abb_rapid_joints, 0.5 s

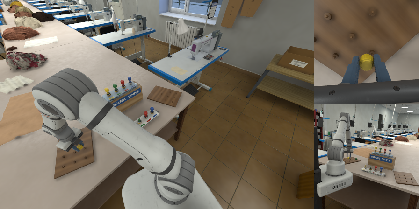R joints -44 41 100 0 39 -1, 460 384 62, 0 0 -100, 71 -70 0, 26. Torso joints 488. Base. Camera -5 113 730, 61 -32 -73, -46 -89 0
MoveAbsJ [-43.8,40.6,99.9,0.0,39.3,-1.5], vmax, fine, tool0;
g_MoveTo 25.8;
Set_torso [488.2];
Set_base [0.0,0.0,0.0];

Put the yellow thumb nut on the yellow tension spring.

MoveAbsJ [-33.7,30.3,113.3,0.0,36.6,-2.7], vmax, fine, tool0;
g_MoveTo 13.3;
Set_base [0.2,0.0,0.0];
